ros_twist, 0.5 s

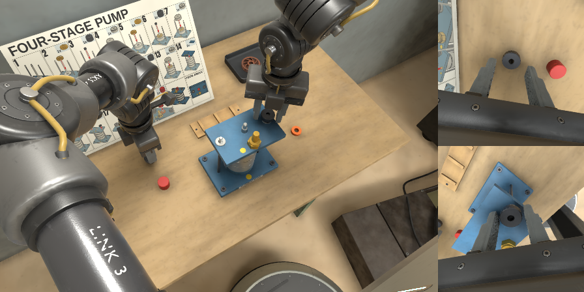R 479 -57 183, 0 0 -100, -63 -77 0, 37. L 601 190 52, 0 0 -100, -100 0 0, 44. Camera 200 243 739, 41 -27 -87, -50 -87 3

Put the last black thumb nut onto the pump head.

right_twist: {linear: {x: 0.001, y: 0.001, z: 0.000}, angular: {x: 0.00, y: 0.00, z: 0.08}}
right_gripper: {position: 0.018}
left_twist: {linear: {x: 0.000, y: 0.000, z: 0.000}, angular: {x: 0.00, y: 0.00, z: 0.00}}
left_gripper: {position: 0.044}
